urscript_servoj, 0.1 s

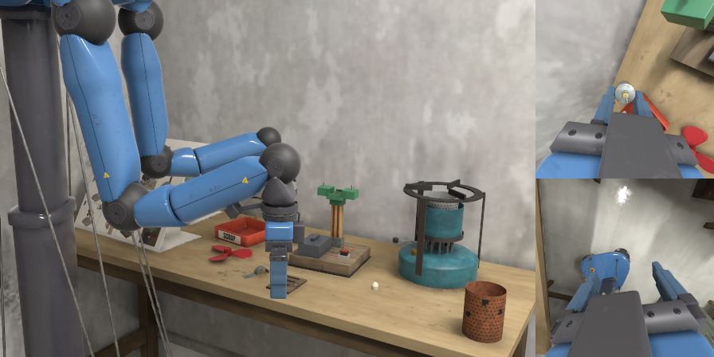R joints 12 5 110 0 -115 -12, 444 -293 210, 0 0 -100, 0 -100 0, 94. L joints 22 -2 105 -29 -72 -37, 459 481 198, 28 62 -74, -17 -72 -67, 35. Torso joints 845. Base. Camera 464 -1361 666, -4 97 -24, 100 4 0
servoj([0.2094, 0.0878, 1.9250, -0.0005, -2.0106, -0.2096]) # right
rq_move(0) # right
servoj([0.3820, -0.0348, 1.8401, -0.5136, -1.2630, -0.6463]) # left
rq_move(160) # left
set_torso([0.845])
set_base([0.000, 0.000, 0.0000])

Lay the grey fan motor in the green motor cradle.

servoj([0.2099, 0.0871, 1.9260, 0.0000, -2.0104, -0.2099]) # right
servoj([0.3049, -0.0835, 1.9370, -0.6277, -1.2663, -0.8615]) # left
rq_move(183) # left
set_base([0.000, 0.000, -0.0001])
